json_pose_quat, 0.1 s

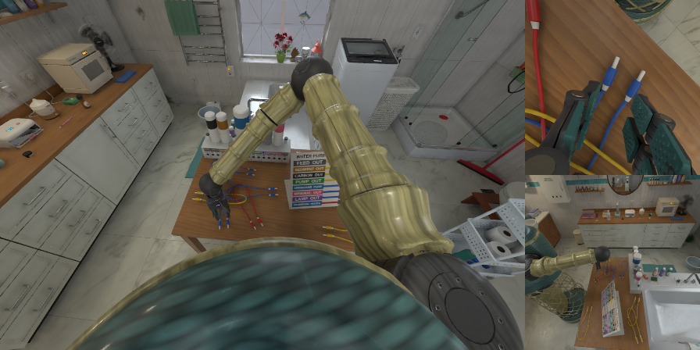R 554 40 868, -3 0 -100, -2 100 0, 38. Base. Head -18 52. Camera 122 -23 1662, 59 -19 -79, -31 -95 0
{"arm": {"position": [0.554, 0.040, 0.868], "rotation": [0.015, 0.011, -1.000, 0.002], "gripper": 0.038}, "base": [0.000, 0.000, 0.000], "head": [-0.312, 0.908]}

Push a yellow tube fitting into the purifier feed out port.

{"arm": {"position": [0.550, 0.034, 0.851], "rotation": [0.015, -0.021, -1.000, 0.001], "gripper": 0.031}}
